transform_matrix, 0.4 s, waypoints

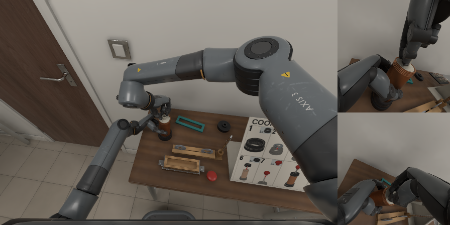R 518 29 166, -14 -20 -97, 81 -58 1, 8, tips 17 34 123, 24 53 122, 6 64 125, -14 43 57. L 516 13 81, -16 -89 -42, -98 18 -1, 45, tips 17 -11 123, 26 -71 124, 6 -74 124, -14 -43 56. Base. Head 0 53. Camera 125 0 698, 61 0 -79, 0 -100 0
right matrix: 0.565 0.813 -0.139 0.518 0.787 -0.582 -0.204 0.029 -0.247 0.006 -0.969 0.166; gripper: 0.008; thumb: 0.017 0.034 0.123; index: 0.024 0.053 0.122; middle: 0.006 0.064 0.125; ring: -0.014 0.043 0.057
left matrix: -0.079 -0.984 -0.157 0.516 -0.416 0.176 -0.892 0.013 0.906 -0.005 -0.423 0.081; gripper: 0.045; thumb: 0.017 -0.011 0.123; index: 0.026 -0.071 0.124; middle: 0.006 -0.074 0.124; ring: -0.014 -0.043 0.056
base: 0.000 0.000 0.000
head: 0.001 0.919

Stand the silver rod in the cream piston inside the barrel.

right matrix: 0.693 0.702 -0.163 0.517 0.681 -0.712 -0.173 0.026 -0.237 0.009 -0.971 0.191; gripper: 0.035; thumb: 0.017 0.019 0.123; index: 0.026 0.073 0.124; middle: 0.006 0.077 0.125; ring: -0.014 0.042 0.062
left matrix: -0.087 -0.984 -0.154 0.516 -0.415 0.176 -0.892 0.013 0.905 -0.014 -0.424 0.081; gripper: 0.030; thumb: 0.018 -0.028 0.122; index: 0.025 -0.063 0.123; middle: 0.006 -0.066 0.122; ring: -0.013 -0.043 0.056
